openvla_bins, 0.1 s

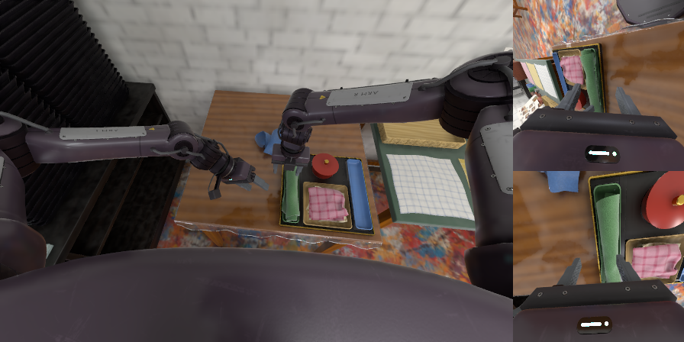R 105 -1 710, 1 50 87, 99 11 -7, 66. L -1 50 656, 64 45 62, -72 9 68, 66. Base. Head 3 60. Camera 1433, -1 -50 -87

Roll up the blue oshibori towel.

127 128 128 128 128 128 153 127 128 128 128 128 128 154 129 147 126 128 128
